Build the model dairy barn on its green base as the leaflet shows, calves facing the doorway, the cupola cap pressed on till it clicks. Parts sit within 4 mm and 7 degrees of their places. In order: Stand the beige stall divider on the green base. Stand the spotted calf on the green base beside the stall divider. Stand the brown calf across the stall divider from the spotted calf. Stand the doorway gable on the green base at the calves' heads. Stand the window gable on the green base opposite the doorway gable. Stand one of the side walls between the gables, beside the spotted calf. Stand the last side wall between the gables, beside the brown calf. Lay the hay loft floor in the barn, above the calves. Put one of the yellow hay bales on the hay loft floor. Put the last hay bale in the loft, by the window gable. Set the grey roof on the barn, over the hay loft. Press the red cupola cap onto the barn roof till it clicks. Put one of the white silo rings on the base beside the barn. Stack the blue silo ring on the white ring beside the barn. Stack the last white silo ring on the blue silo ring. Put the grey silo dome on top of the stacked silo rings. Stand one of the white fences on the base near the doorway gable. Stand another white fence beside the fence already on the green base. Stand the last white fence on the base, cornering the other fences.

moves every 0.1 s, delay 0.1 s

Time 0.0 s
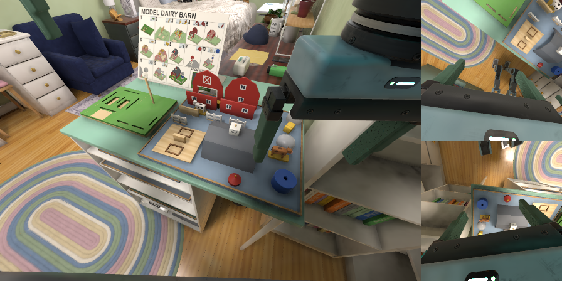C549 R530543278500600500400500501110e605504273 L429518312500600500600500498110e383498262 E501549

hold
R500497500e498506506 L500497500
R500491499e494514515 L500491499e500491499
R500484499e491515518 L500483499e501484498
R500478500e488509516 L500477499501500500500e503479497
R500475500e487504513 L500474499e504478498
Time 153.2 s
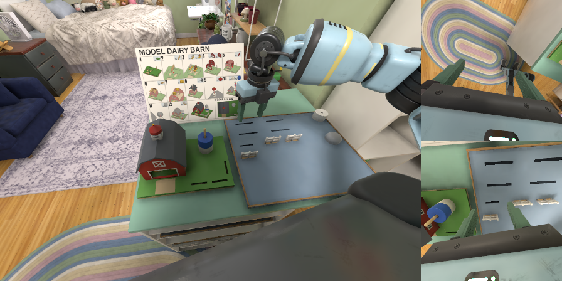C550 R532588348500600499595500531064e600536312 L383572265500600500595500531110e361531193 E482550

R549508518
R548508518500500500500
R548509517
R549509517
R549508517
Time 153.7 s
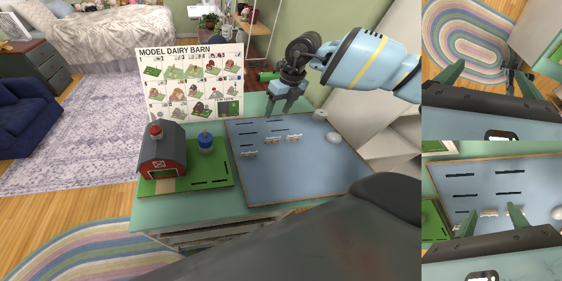C550 R558593358500600499595501531064e613539304 L383572265500600500595500531110e361531193 E482550

R549508517
R548508517
R548508517e506500495
R548508517
R548508517
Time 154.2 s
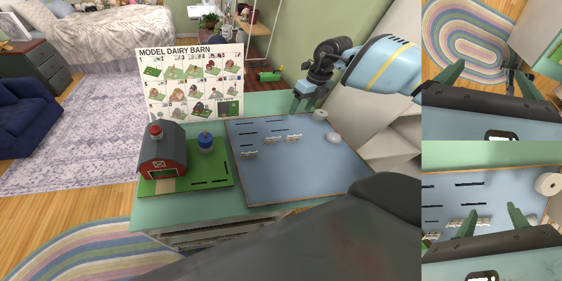C550 R585598368500600499595501531064e619541299 L383572265500600500595500531110e361531193 E482550

R548508517
R548508517
R545508516
R540509514
R528509511
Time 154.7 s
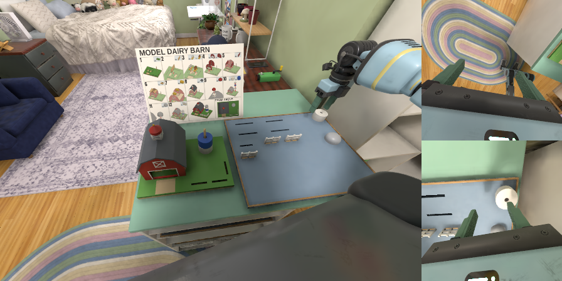C550 R611603378499600499595501531064e617543301 L383573265500600500595500531110e361531193 E482550

R516508507
R506505503
R501501501
hold
hold
R500506501501500500500
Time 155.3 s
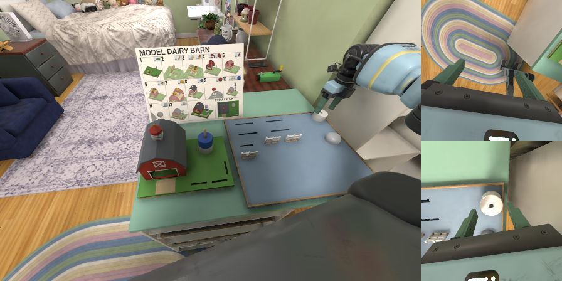C550 R620606381500600500595500531064e612545305 L383573265500600500595500531110e361531193 E482550

R500512502
R500516502
R499516501
R500513500
R500508500
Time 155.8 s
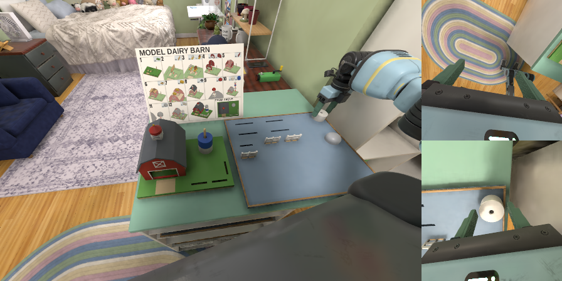C550 R620612382500600501595500531064e611548305 L383573265500600500595500531110e361531193 E482550

hold
hold
R500500500500500500476
hold
hold
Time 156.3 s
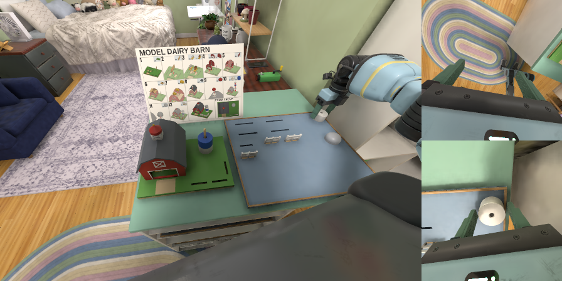C550 R620614382500600501595500531064e611549306 L383573265500600500595500531110e361531193 E482550

hold
hold
hold
R499494500
R496487498
R483483494
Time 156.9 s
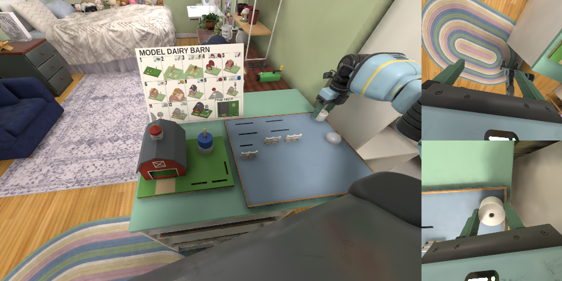C550 R619612382500600501595500531050e611548305 L383573265500600500595500531110e361531193 E482550

R469483489
R459485485e516489488
R454487483
R451488483
R451489483
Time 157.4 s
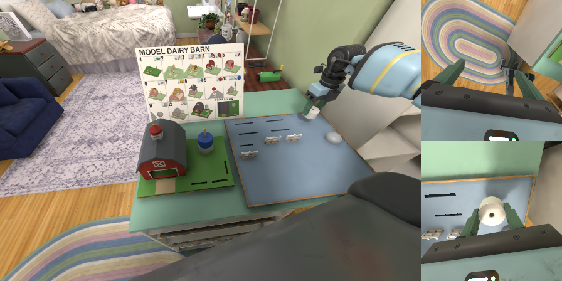C550 R600604374500600501595499531050e619543300 L384572265500600500595500531110e361531193 E482550

R452489483
R452488483
R451488483
R451489483e489493510
R451489483e487493511
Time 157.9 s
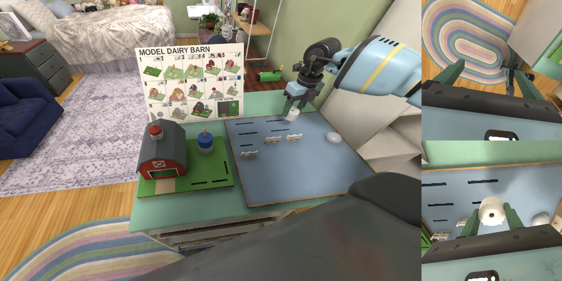C550 R573597364500600501595500531050e618541300 L383572265500600500595500531110e361531193 E482550

R452489483e486495511
R452489483e482494513
R452489483
R452489483
R452490483
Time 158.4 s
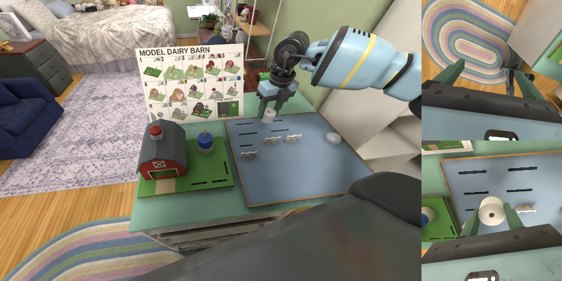C550 R547592355500600500595500531050e609538307 L383573265500600500595500531110e361531193 E482550

R451488483
R452489483e471492514
R452489483e469491513
R452488483e467492512
R452488483e464492511
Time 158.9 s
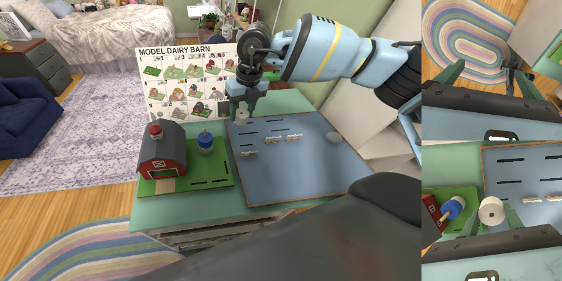C550 R521585345500600500595500531050e594534314 L384572265500600500595500531110e361531193 E482550

R452491483e461493510
R454493484e463493507
R458496485 Le500500501
R470501489
R484507493
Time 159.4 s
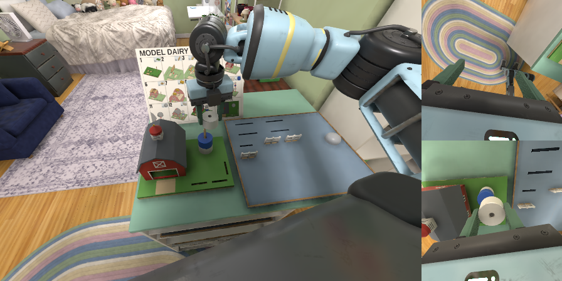C550 R496582336500600500595500531050e573531319 L383573265500600500595500531110e361531193 E482550

R493503498500500501500
hold
hold
hold
R500501500
R500503501
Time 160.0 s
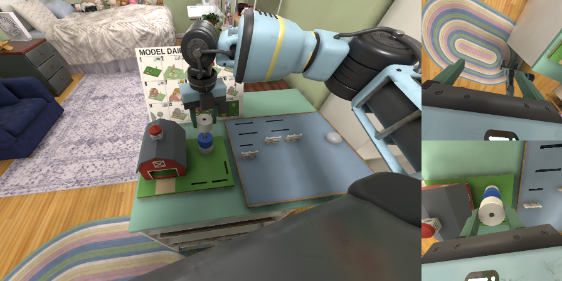C550 R493583335499600500595501531050e569532320 L383572265500600500595500531110e361532193 E482550

R501505501
R500506500
R500506500
R500506500
R500506500
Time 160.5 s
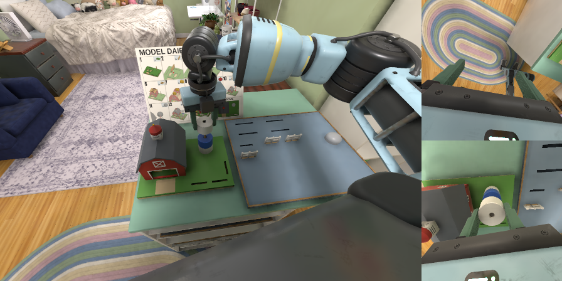C550 R493586335499600500595501531050e569533320 L383572265500600500595500531110e361532193 E482550

R500504500
hold
hold
R500506500
R501513500
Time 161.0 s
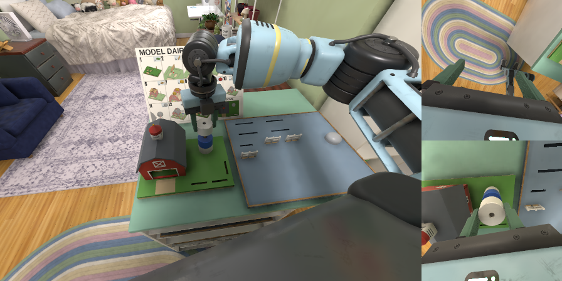C550 R493588335499600500595501531050e569534320 L383572265500600500595500531110e361532193 E482550

R501517500
R500516500
R500512500
R500507500
hold
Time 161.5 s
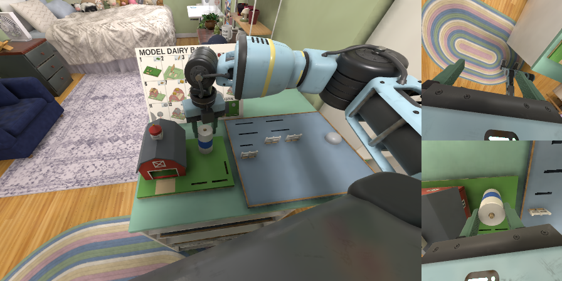C550 R494595335499600500595501531050e570538320 L383572265500600500595500531110e361532193 E482550

hold
R500502500499500500510
R500502500499500500508
hold
hold
hold
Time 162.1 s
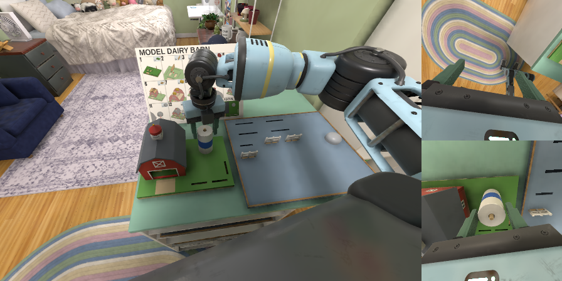C550 R494596335499600499595501531058e570538320 L383572265500600500595500531110e361532193 E482550

hold
R500490500
R501481500
R505476501
R512476501e510486498
R527483503500499500500e524489496
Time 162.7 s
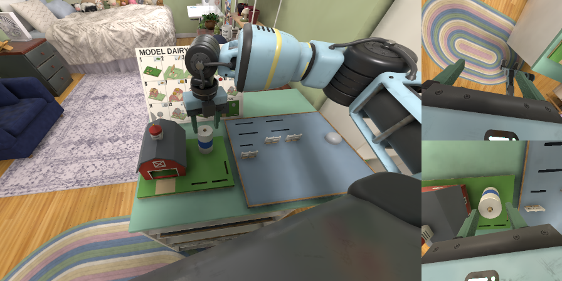C550 R495588335499600499595501531058e571535320 L383572265500600500595500531110e361532193 E482550

R542493504500498500508e539497493
R549500505500498500500e546503490
R551506505500498500500e544505488
R551509505500498500500e544506485
R550509505500498500500e541505483
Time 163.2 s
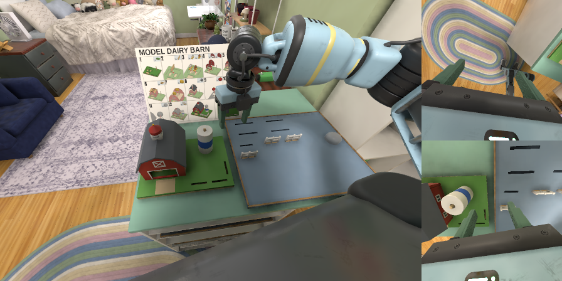C550 R519586338499600500594501534066e591534315 L383572265500600500595500531110e361532193 E482550

R550509505500498499500
R551509505500498499500
R551510505499498500500
R550509505499498500500
R550509505500498500500
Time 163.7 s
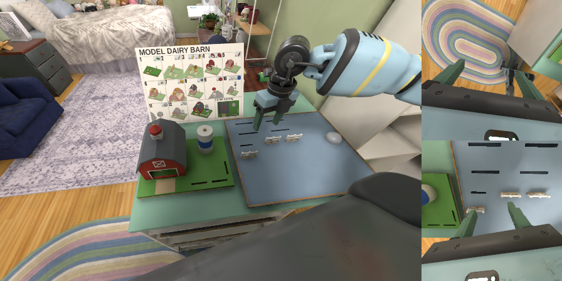C550 R547591341499600499593501538066e613537304 L383572265500600500595500531110e361532193 E482550

R551509505500498500500
R551509505500498499500
R550509505500498499500
R550509505500498500500
R551509505500498500500
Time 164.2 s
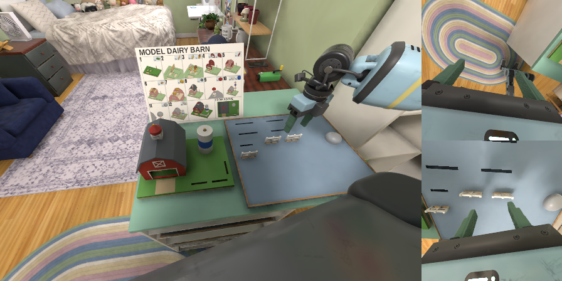C550 R575596344499600499591501542066e628541290 L383572265500600500595500531110e361532193 E482550

R551509505500498500500
R550509505500498499500
R550509505501498499500
R549510505501498500500
R547510504500498500500
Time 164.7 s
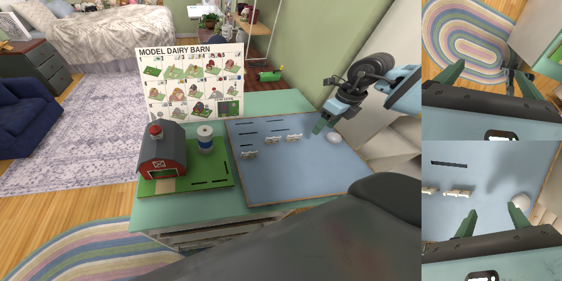C550 R603601347500600500589500545066e636543279 L383572265500600500595500531110e361532193 E482550

R542510504
R531509503500499500500
R518508501
R507505501
R502501501
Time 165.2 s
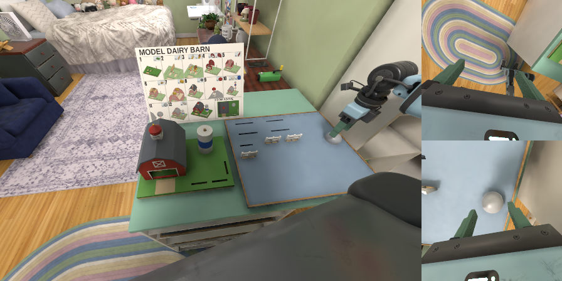C550 R619606349499600500588501547066e638543274 L383572265500600500595500531110e361532193 E482550

hold
hold
R499507500
R499514500
R500519500
R500520500
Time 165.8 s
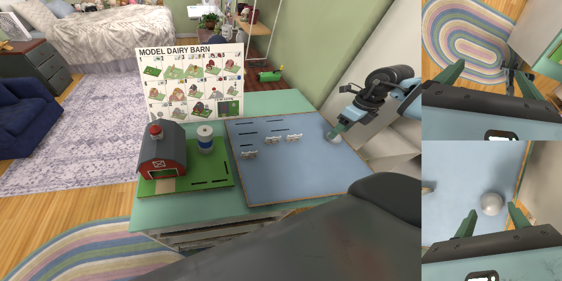C550 R619609349499600500588501547066e638544275 L383572265500600500595500531110e361532193 E482550

R500516500
R500510500
hold
R500501500
R500500500501500500476
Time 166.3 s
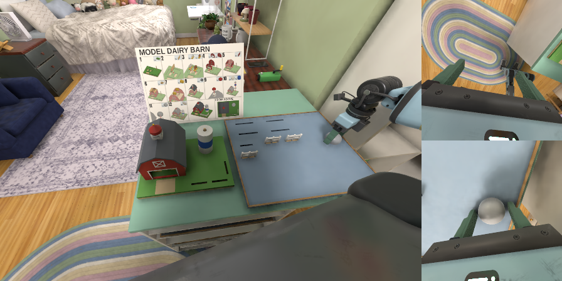C550 R619616349499600500588501547066e638545276 L383572265500600500595500531110e361532193 E482550

hold
hold
hold
hold
hold
R498492500
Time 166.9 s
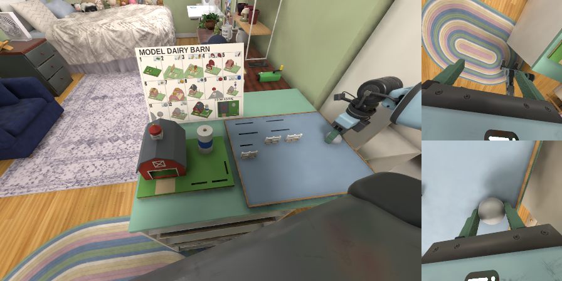C550 R619616349499600501588500547052e638545275 L383572265500600500595500531110e361532193 E482550

R494485499500499500500
R480480498500496500500
R464479496499493500500
R453481496499491500500
R450486496500490500500
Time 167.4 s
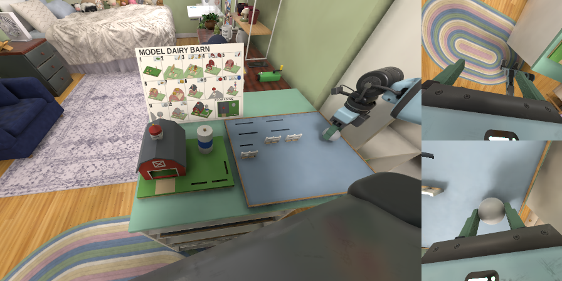C550 R611608348499600501585500552052e637544276 L383572265500600500595500531110e361532193 E482550

R449488495500490500500
R448488495500490500500
R448488495500489500500e486497522
R448489495500489500500e483496524
R448489495499490501500e481496525
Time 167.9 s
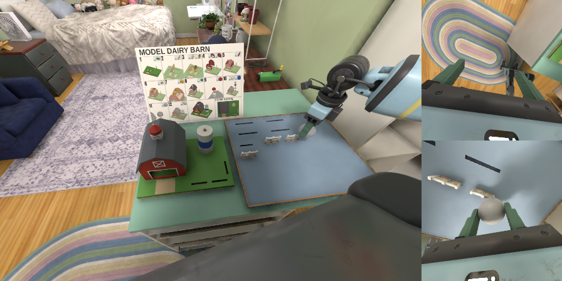C550 R583601345500600501573500568052e632544285 L383572265500600500595500531110e361532193 E482550

R448489495499490501500
R449488495500490500500
R448488495500490500500
R448488495500490500500
R448489495500490500500
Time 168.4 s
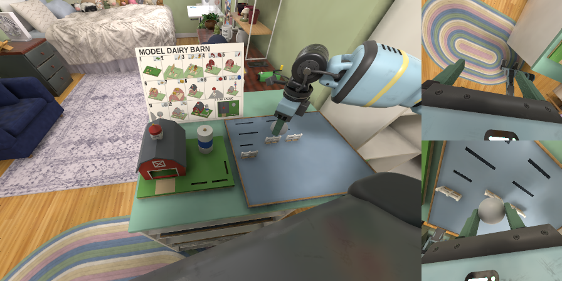C550 R554594342500600500559500581052e619542300 L384572265500600500595500531110e361532193 E482550

R448489495500490501500
R448489495500490501500e462493523
R448488495500490500500e460491521
R448488494500489500500e458494519
R448489495500489501500e457493516
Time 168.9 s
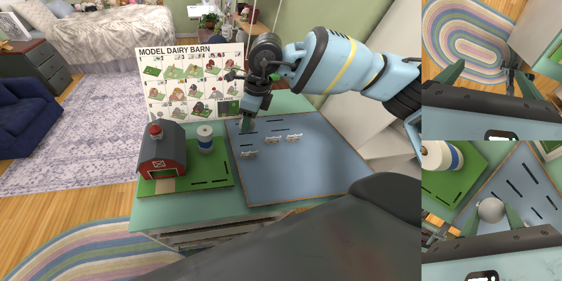C550 R525588338500600500542500591052e598539313 L383572265500600500595500531110e361532193 E482550

R449490495500490500500
R451492495501491500500
R455497495501491500500
R468501497500493501500
R482505498500496501500
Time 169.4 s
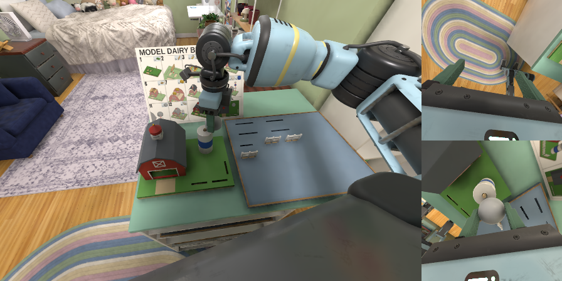C550 R498584335500600500524500597052e574537320 L384572265500600500595500531110e361532193 E482550

R493504499
R498502500
hold
R500500500
hold
R501502500
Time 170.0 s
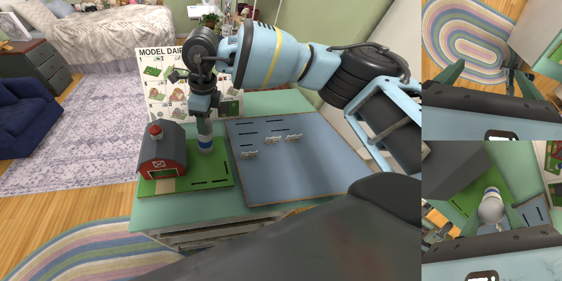C550 R493586335499600500521500598052e569538320 L383572265500600500595500531110e361532193 E482550

R501505500
R501506500500500499500
R500505500
R500505500
R500506500
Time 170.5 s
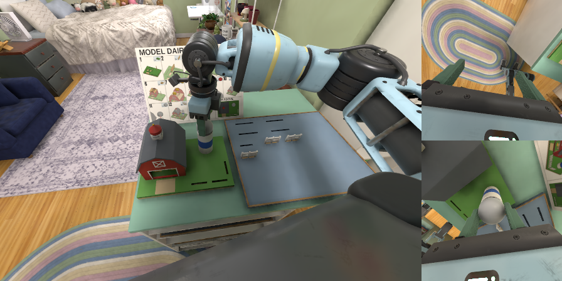C550 R494588335500600500521500598052e569539320 L383572265500600500595500531110e361532193 E482550

R500506500
R500505500
hold
hold
R500502500500500500510
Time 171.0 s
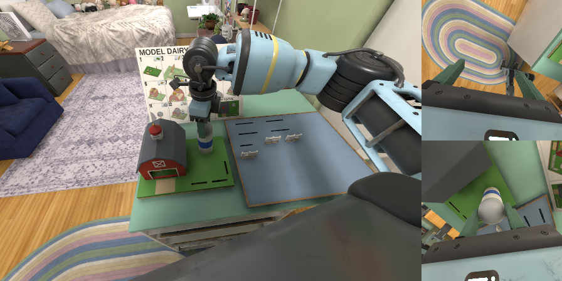C550 R494590335499600500521500598052e569540320 L383572265500600500595500531110e361532193 E482550

R500502500500500500508
hold
hold
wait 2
R500489500
R501479500
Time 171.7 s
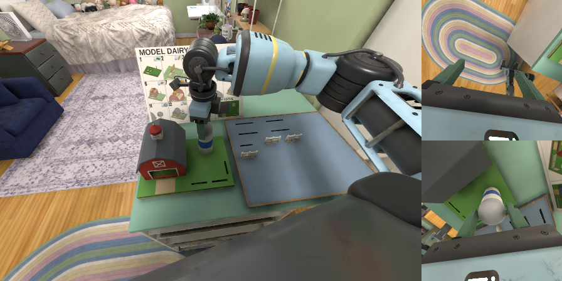C550 R494590335499600500521500598060e569540320 L383572265500600500595500531110e361532193 E482550

R503472499500499500500
R509473498500498500500
R521487495500495500500
R534505493500491500460
R541520491499489500460
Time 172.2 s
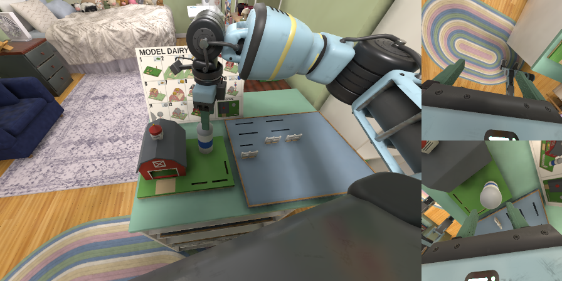C550 R497579334499600500518500598060e574535320 L384572265500600500595500531110e361532193 E482550

R542528491499489500466
R542533491500489500500e543515487
R540534491500490500500e540512485
R538533491500490500500
R534531492500491499500
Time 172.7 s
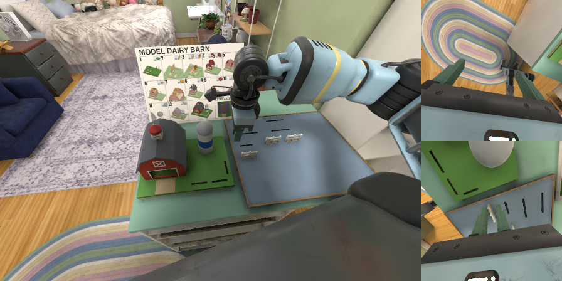C550 R519592329499600500498500600018e597542313 L384572265500600500595500531110e361532193 E482550

R525524495499494499500
R514516497499497500500
R506508499500498500500
hold
hold
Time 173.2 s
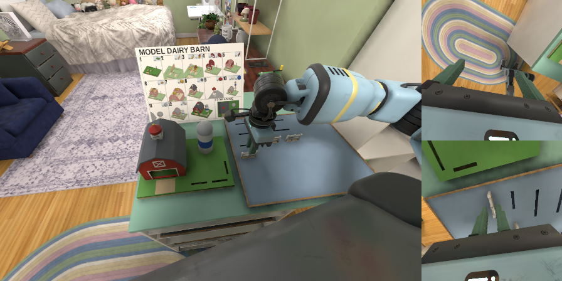C550 R532605326499600500486500599018e608547308 L383572265500600500595500531110e361532193 E482550

hold
R499505500
R500512499
R500516499
R500517500500501500500
